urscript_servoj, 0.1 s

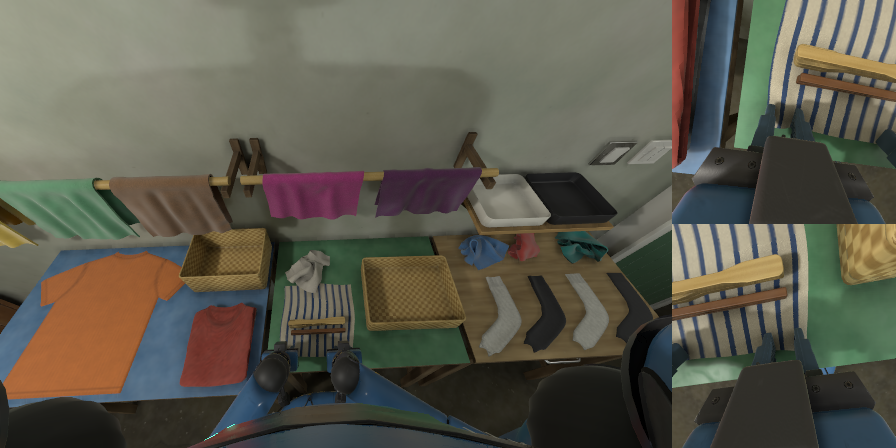R joints -56 -20 103 -22 -70 62, 296 -35 798, 42 0 -91, 0 -100 0, 29. L joints -30 -31 110 -15 -57 35, 304 142 798, 43 0 -90, 0 -100 0, 26. Torso joints 765. Base. Head -3 52. Camera 105 -4 1685, 62 -3 -78, -5 -100 0
servoj([-0.9785, -0.3576, 1.8039, -0.3848, -1.2178, 1.0744]) # right
rq_move(175) # right
servoj([-0.5187, -0.5425, 1.9117, -0.2567, -0.9923, 0.6161]) # left
rq_move(184) # left
set_torso([0.765])
set_base([0.000, 0.000, 0.0000])
set_head([-0.0526, 0.8998])

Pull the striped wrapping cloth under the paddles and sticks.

servoj([-0.9838, -0.3522, 1.7978, -0.3861, -1.2191, 1.0798]) # right
rq_move(189) # right
servoj([-0.5231, -0.5358, 1.9024, -0.2527, -0.9984, 0.6185]) # left
rq_move(198) # left
set_base([0.000, 0.000, -0.0001])
